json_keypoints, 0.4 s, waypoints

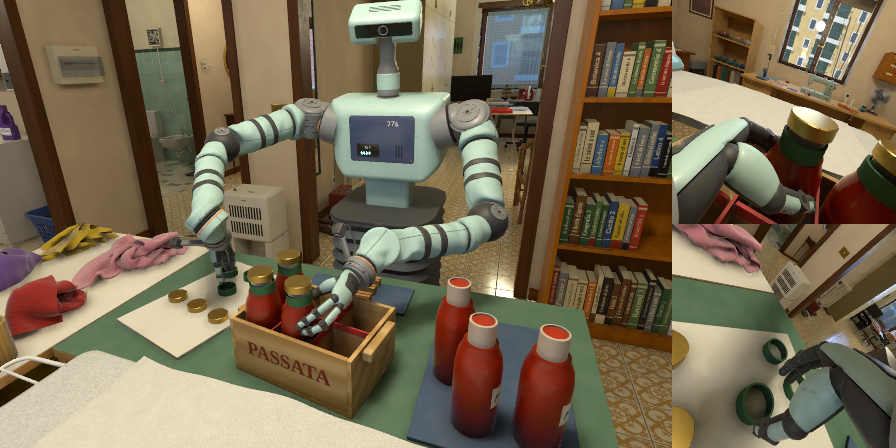R 483 -287 63, 0 1 -100, -93 -37 0, 55, tips 12 6 104, 18 73 105, 3 73 106. L 675 34 136, 46 -77 -44, -86 -51 -1, 60, tips 12 -5 105, 17 -77 107, 3 -78 105. Base. Camera 1214 334 534, -86 -37 -36, -38 92 -3
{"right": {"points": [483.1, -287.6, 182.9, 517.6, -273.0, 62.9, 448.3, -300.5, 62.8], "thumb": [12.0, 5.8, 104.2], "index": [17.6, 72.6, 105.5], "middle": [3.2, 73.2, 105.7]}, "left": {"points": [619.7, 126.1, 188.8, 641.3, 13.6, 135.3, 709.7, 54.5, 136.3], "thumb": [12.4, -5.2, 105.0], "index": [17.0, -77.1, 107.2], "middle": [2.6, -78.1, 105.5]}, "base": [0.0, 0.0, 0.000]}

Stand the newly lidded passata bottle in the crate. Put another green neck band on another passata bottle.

{"right": {"points": [483.1, -287.4, 182.9, 517.4, -273.0, 63.0, 448.4, -300.3, 62.9], "thumb": [12.2, 5.9, 104.2], "index": [17.6, 72.4, 105.5], "middle": [3.2, 73.0, 105.7]}, "left": {"points": [619.5, 126.7, 188.9, 635.4, 10.8, 135.3, 714.9, 58.4, 136.2], "thumb": [12.7, 5.9, 103.8], "index": [17.0, -83.6, 106.1], "middle": [2.5, -86.0, 105.5]}, "base": [0.1, 0.2, 0.000]}
